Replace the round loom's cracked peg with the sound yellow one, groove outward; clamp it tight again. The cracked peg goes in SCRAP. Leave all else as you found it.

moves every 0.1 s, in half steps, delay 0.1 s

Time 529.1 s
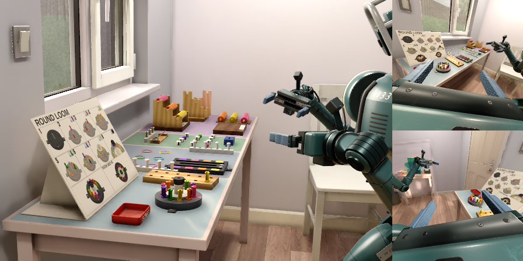C512 R570569664451507413416472546110e655612716 L555565533455507589589508545110e628616497

hold
B503499495
B510495482
B520489464
B529484449
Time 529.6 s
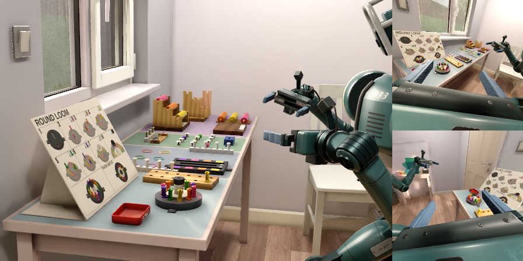C512 R569569668448507415417472549110e656612717 L551565538458507590590508542110e625616498

B536480438
B538478433
B537479434
B533482441
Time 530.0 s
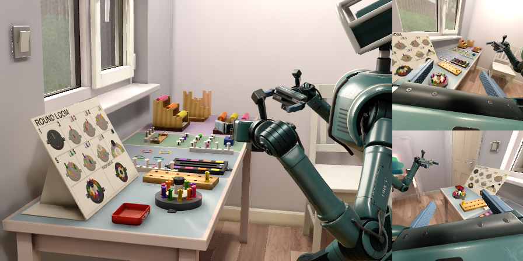C512 R567570691433507426428473563110e661612723 L525565567475508597597507525110e593616513

B527485452
B518490468
B508496485
hold
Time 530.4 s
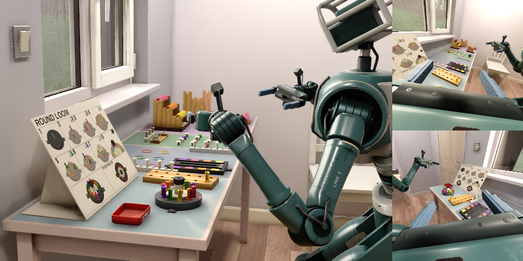C512 R568570708424507435436473572110e666612728 L511565589487508599599508512110e568616529

hold
hold
hold
hold
L497504510495500501460
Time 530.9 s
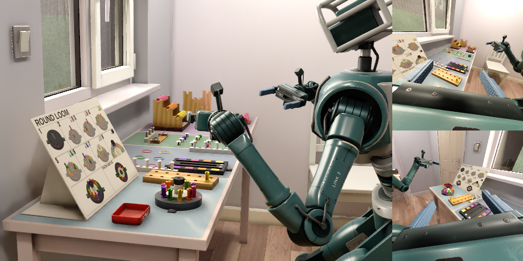C512 R569569707424507435436472572110e667612727 L511565589487507599599508512110e568616530

L494510522489502503460
L489516535484504504460
L485522547479504504460
L481526558472504505460
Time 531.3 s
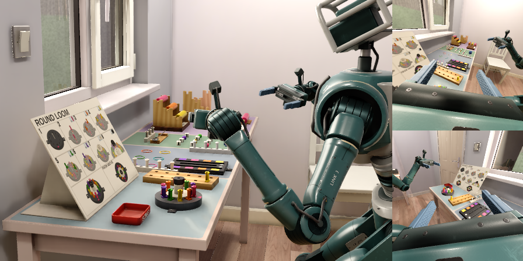C512 R569569707424507435436472572110e667612727 L510567593489514598599510510090e565614529

L481530565468506507466
L482532564466506508500
L481534561466508508500e446462513
L485534554466508508500e447464520
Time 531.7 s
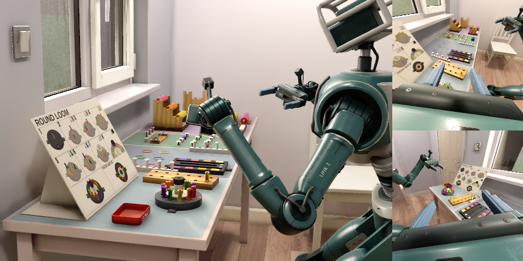C512 R568569707424507435436472572110e667612727 L506573606492535593599517502054e556607528

L488534549466508508500e449466524
L490532538464508507500e452466523
L491532532464510507500
L491532525467510506500
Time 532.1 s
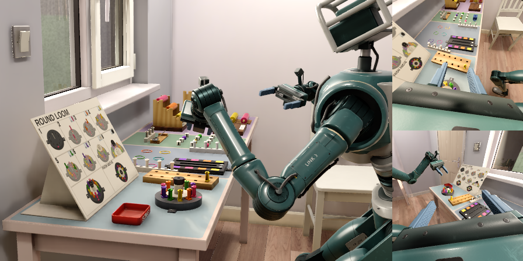C512 R568569707424507435436473572110e667612727 L503580617495558581597522491047e545599533

L492532518467510506500
L491530511467510506500
L490530506465510505500
L489530499465510505500e473466519
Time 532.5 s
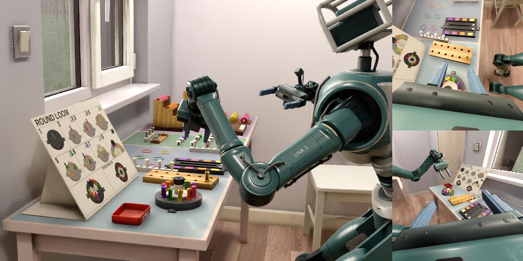C512 R568569707424507435436472572110e667612727 L502587621497576564595522477047e537593539

L487530495465512505500e475458511
L485528487466512503500e478454506
L483528481466512503500e481456505
L480528475466512503500e484458504
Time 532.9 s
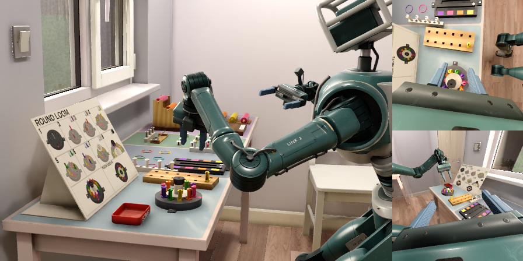C512 R568569707424507435436472572110e667612727 L499593620499590543592518464047e532585542

L477528471467512502500e484460507
L474526469467512502500e486462508
L475526467468512503500e487458506
L477522471474512501500e491464504
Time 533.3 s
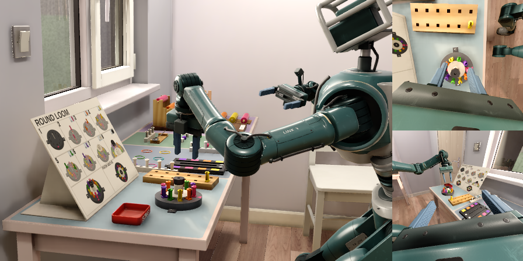C512 R568569707424507435436473572110e667612727 L494599614500598519587509452047e528576544

L481518473477510501500e493468505
L487512483484506500500e494478506
L493506489490502501500e496484502
Le499490497
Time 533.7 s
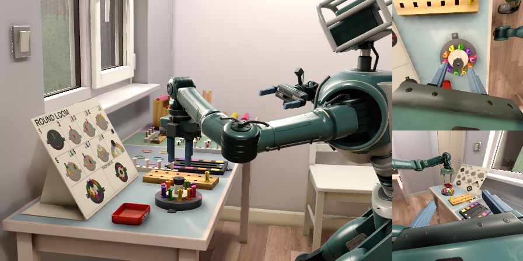C512 R568569707424507435436472572110e667612727 L490603608500600502584501445047e527570545

hold
L500500500
hold
hold
hold
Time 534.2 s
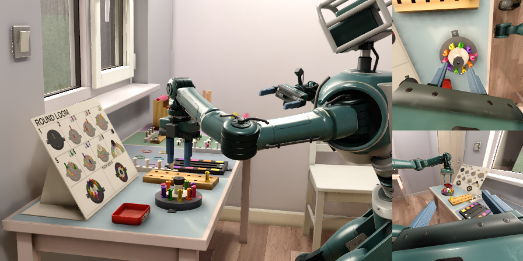C512 R568569707424507435436472572110e667612728 L489603608500600500584500445047e526568545

hold
L499512497498502499500
L500524496e502502497
L500536496e503496490
L500538496
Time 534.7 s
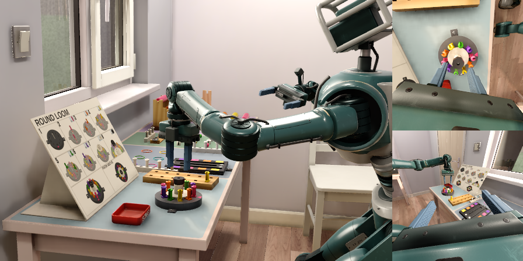C512 R568569707424507435436472572110e667612727 L489607607500600499583499445047e527569544

L499538497
L500536500
L500530500
L502524501
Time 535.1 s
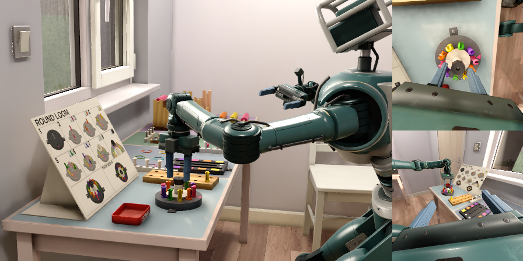C512 R568569707424507435436472572110e667612728 L489615606500600499583499445047e527570543

L500512500498500499500
hold
L500500500
L500500500500500500476
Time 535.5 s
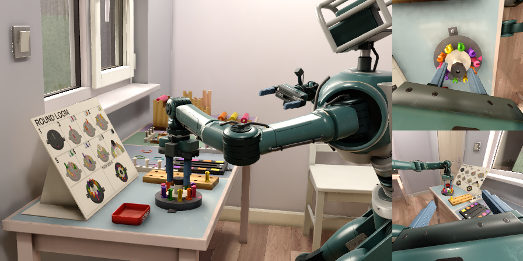C512 R568569707424507435436472572110e667612728 L489617606501600499583499445047e528571543

L500500500
hold
hold
hold
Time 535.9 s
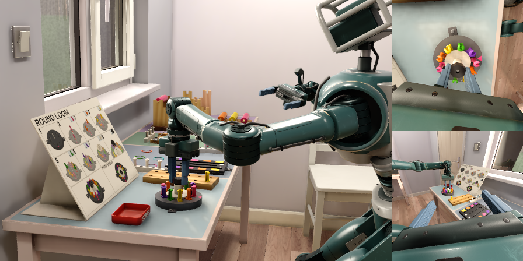C512 R568569707424507435436472572110e667612728 L490617606501600499583499445031e528571543

hold
hold
L500500500500500500490
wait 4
L500500500500484500500
L500500500502462501500
L500500500500430500500
L500500500500404500500
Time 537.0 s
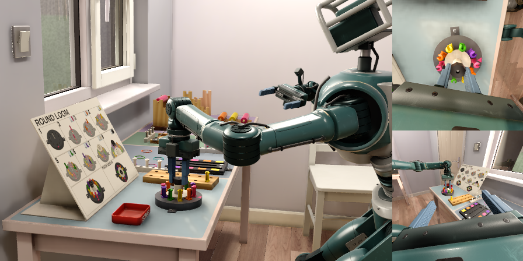C512 R568569707424507435436472572110e667612728 L490617606501600499589499455031e528572543

L499500502500394500500
L497500501499392502500
L497500501499392502500
L497500501499392502500
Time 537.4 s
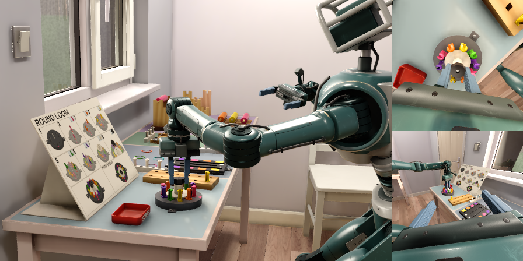C512 R569569707424507435436472572110e667612728 L490617606501600499597499526031e528573543

L497500501499392502500
L496500500499392502500
L496500500499390502500
L496500500499392502500
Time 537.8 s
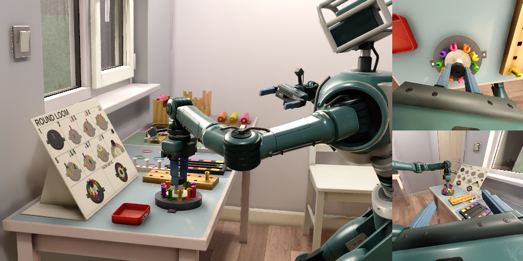C512 R569569707424507435436472572110e667612728 L490617607501600499549500587031e528575543

L496500500499392502500
L495500497499390502500
L495500497499392502500
L495498497499392502500
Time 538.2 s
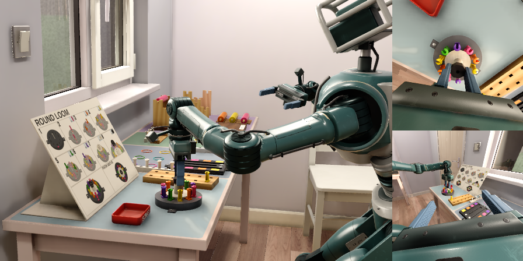C512 R569569707424507435436472572110e667612728 L490617607501600499473501596031e528577544

L495498497500392500500
L496498495500392500500e499490497
L496498495498392499500
L496498495498396499500
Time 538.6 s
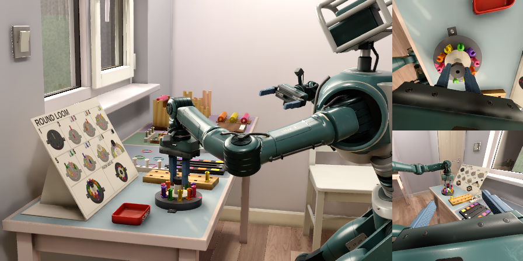C512 R569569707424507435436472572110e667612727 L490617607500600499413501549031e528577544

L496498495500418500500
L499500495500444500511
L499500495500472500500
hold
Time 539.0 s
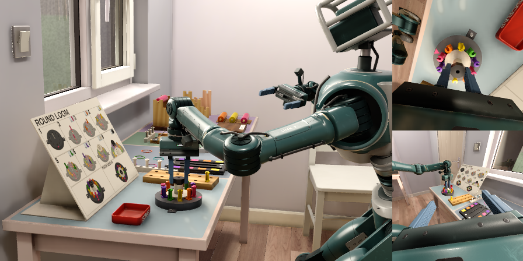C512 R568569707424507435436473572110e667612727 L490617607500600499400500491034e528578545

hold
L500500500500506500500
L500500500498536499500
L500498500498572499500
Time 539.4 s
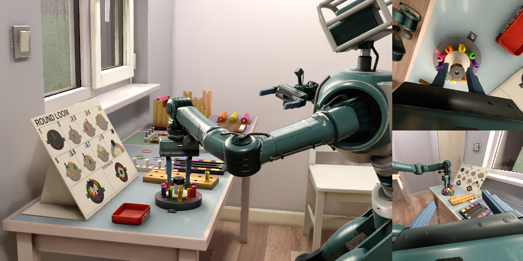C512 R568569707424507435436472572110e667612727 L490617606500600499401500488042e529578544

L499498502500596500500
L500500500500608500500
L500502500500612500500
L500500500500612500500
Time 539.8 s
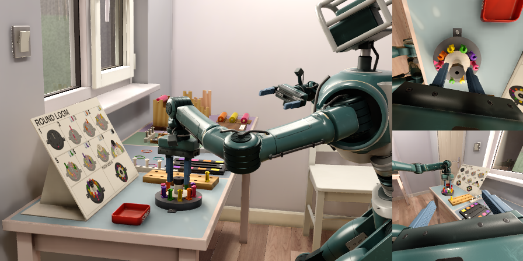C512 R568569707424507435436472572110e667612727 L489617606500600499413501550042e528576544

L500500500500614500500
L500500500500612500500
L500500500500614500500
L500500500500614500500
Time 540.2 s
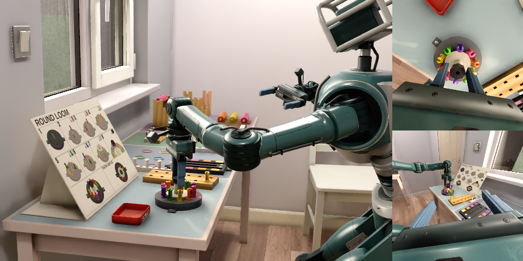C512 R568569707424507435436472572110e667612727 L489617607500600499478501598042e528574544

L500498500500614500500
L500500500500612500500
L500500500500612500500
L500500500500612500500
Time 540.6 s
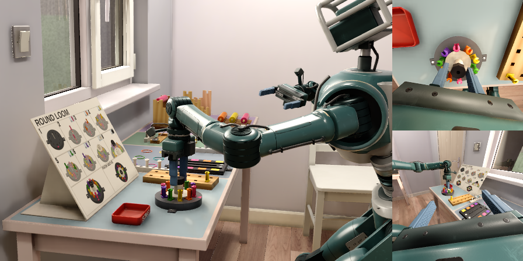C512 R568569707424507435436472572110e667612727 L490617606500600499557501582042e528573543

L502500501500612500500
L502500501500614500500
L500500500500614500500
L500500500500612500500
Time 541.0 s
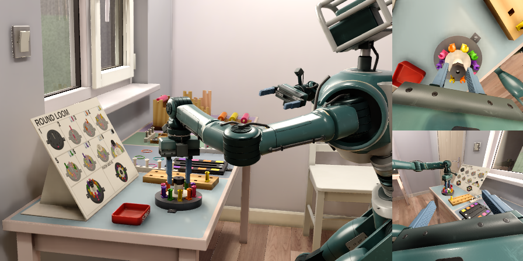C512 R568569707424507435436472572110e667612727 L490617607500600499599500513042e528571543

L500500500500612500500
L500500500500612500500
L500500500500614500500
L500500500500614500500
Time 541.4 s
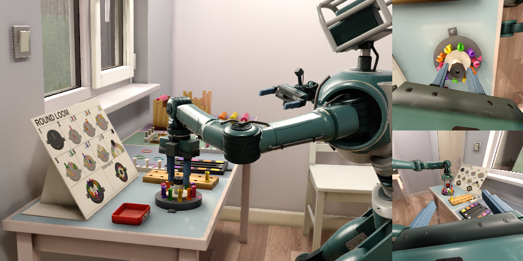C512 R568569707424507435436472572110e667612727 L490617607500600499577499436042e528570542

L500500500500612500500
L500500500500612500500
L500500500500614500500
L500500500500612500500
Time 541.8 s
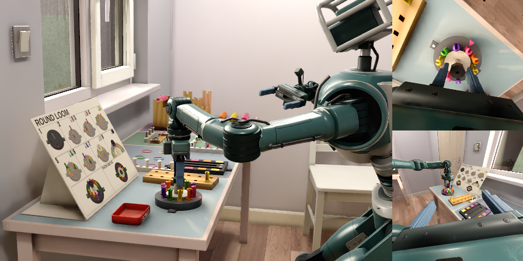C512 R568569707424507435436472572110e667612727 L490617607501600499505499400042e528569542

L500500500499592502500
L500500500499570502500
L500500500500538500500
hold
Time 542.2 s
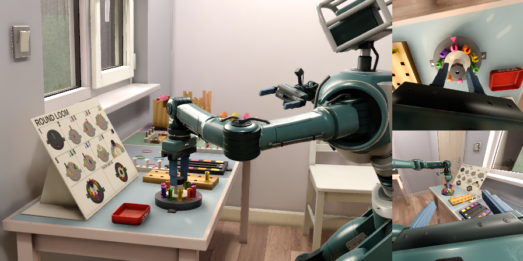C512 R568569707424507435436472572110e667612727 L490617607500600499441499419042e528568542

hold
L500500500500500500481
hold
hold
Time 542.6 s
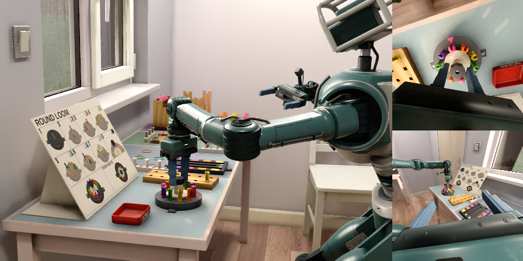C512 R568569707424507435436472572110e667612727 L490617607500600499436500423036e528568542

hold
hold
hold
L500500500498456499500
L500500500498412499500
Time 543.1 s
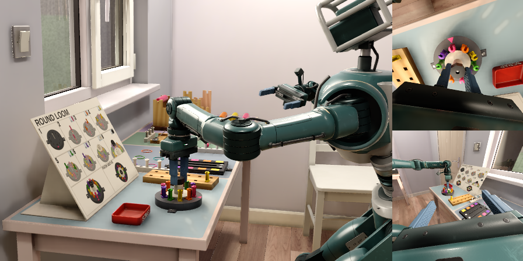C512 R569569707424507435436472572110e667612727 L490617607501600499439500421031e528568542

L498500499500392500500e499498502
L498500499500388500500
L498500499500386500500
L498500499500388500500
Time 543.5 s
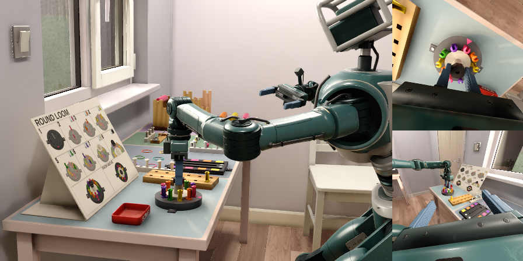C512 R569569707424507435436472572110e667612727 L490617607500600499513499401031e528569542

L498500499500388500500
L498500499500386500500
L498500499500386500500
L498500499500386500500
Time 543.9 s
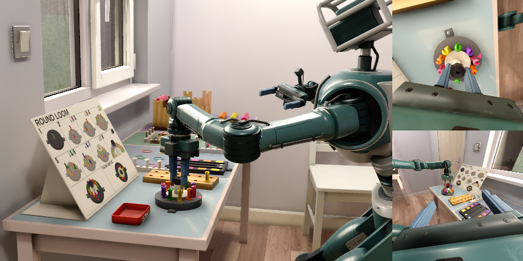C512 R569569707424507435436472572110e667612727 L490617607500600499582499442031e528570543

L498500499500386500500
L498500499500386500500
L498500499500386500500
L498500499500386500500
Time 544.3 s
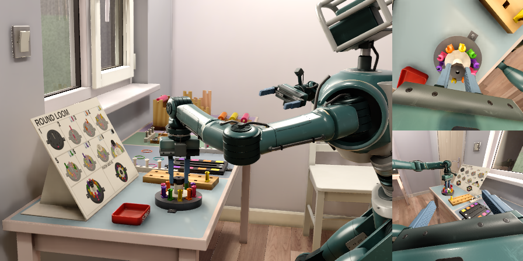C512 R569569707424507435436472572110e667612727 L490617607500600499598500521031e528571543

L498500499502386501500
L498500499502386501500
L498500499502388501500e499498497
L498500499502386501500
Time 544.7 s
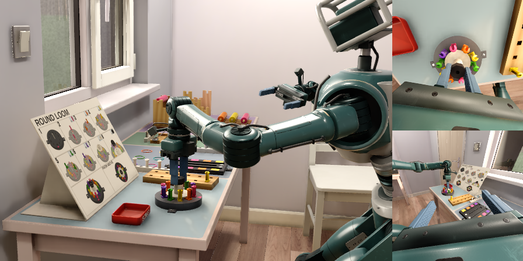C512 R569569707424507435436472572110e667612727 L490617607501600499550501587031e528573544

L498500499502386501500
L498500499500386500500
L498500499499388502500
L498500499499386502500
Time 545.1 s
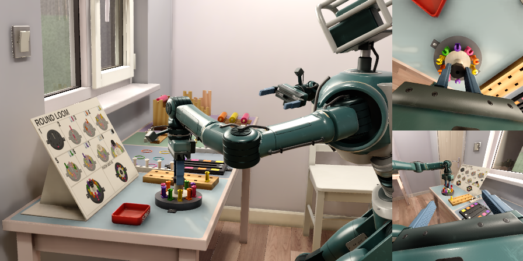C512 R569569707424507435436472572110e666612728 L490617607501600499470501595031e528573544

L498500499499386502500
L498500499499386502500
L498500499499388502500
L498500499499392502500
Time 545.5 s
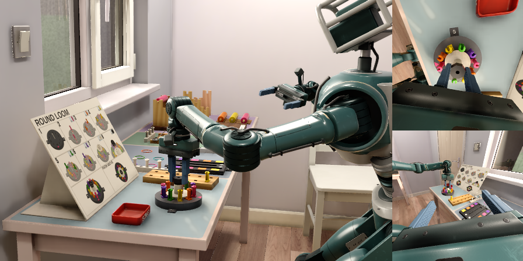C512 R569569707424507435436472572110e667612728 L490617607501600499409501542031e528575544

L498500499499414502500
L498500499499444502511
L498500499499472502500
hold
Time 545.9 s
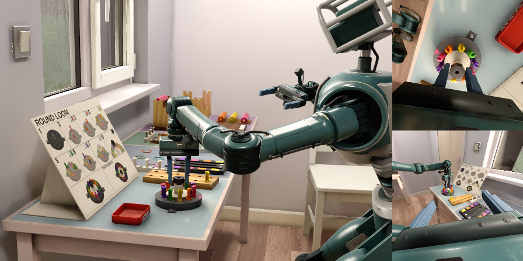C512 R568569707424507435436472572110e667612728 L489617606501600499401500489041e528577544

L502498501500498500500
L502500501500506500500
L500500500500538500500
L500500500500572500500
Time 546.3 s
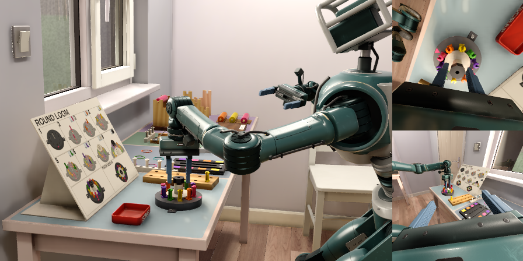C512 R568569707424507435436472572110e667612728 L490617607500600499400500492042e528577544

L500500500500596500500
L500500500500610500500
L500500500500612500500
L500500500500614500500
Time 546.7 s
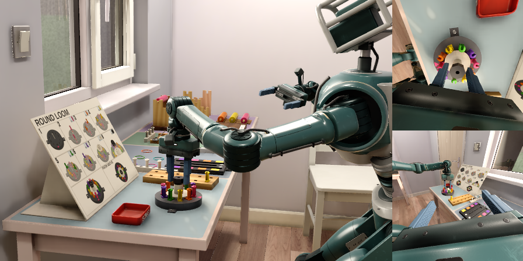C512 R568569707424507435436472572110e667612728 L490617607501600499420501559042e528575544

L500500500500614500500
L500500500500612500500
L500500500500612500500
L500500500500614500500
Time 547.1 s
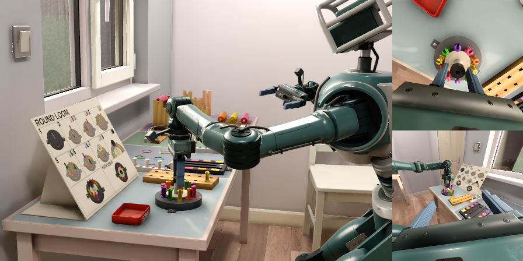C512 R568569707424507435436472572110e667612728 L490617607501600499489501599042e528574543

L500500500500614500500
L500500500500612500500
L500500500500614500500
L500500500500612500500
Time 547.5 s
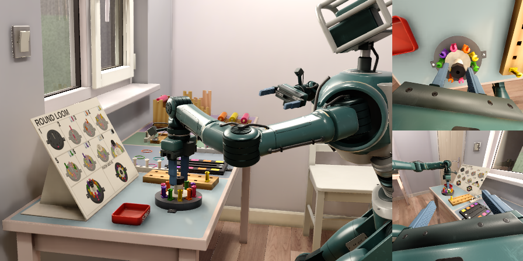C512 R568569707424507435436472572110e667612728 L490617607501600499566500575042e528572543

L500500500500614500500
L500500500500614500500
L500500500500614500500
L500500500500614500500
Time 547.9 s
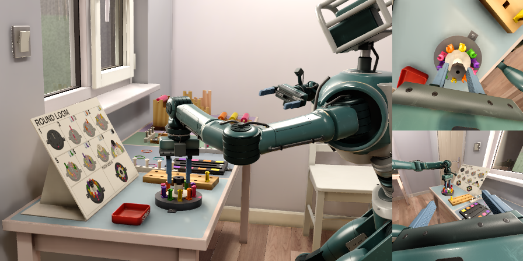C512 R568569707424507435436472572110e667612728 L490617607501600499600499501042e528571543

L500500500500612500500
L500500500500614500500
L500500500500614500500
L500500500500612500500
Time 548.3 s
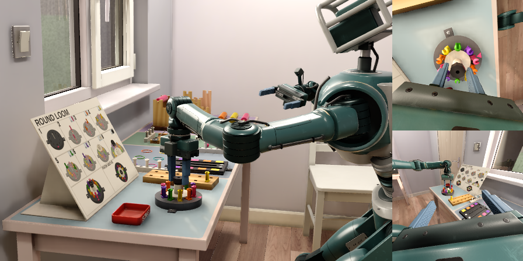C512 R568569707424507435436472572110e667612728 L490617607500600499568499427042e527570543

L500500500500614500500
L500500500500614500500
L500500500500614500500
L500500500498610499500
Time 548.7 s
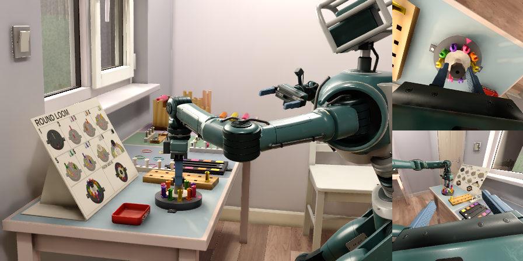C512 R568569707424507435436472572110e667612728 L490617607500600499492499400042e527569542

L500500500498594499500
L500500500500568500500
L500500500500538500500
L500500500500514500500
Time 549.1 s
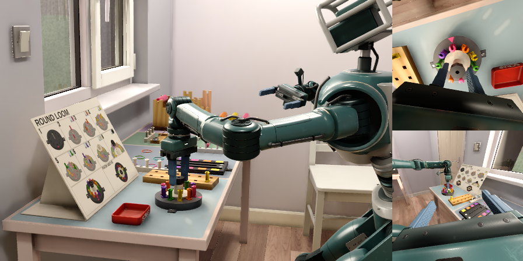C512 R568569707424507435436472572110e667612728 L490617607500600499436499423042e527568542

hold
L500500500500500500481
hold
hold
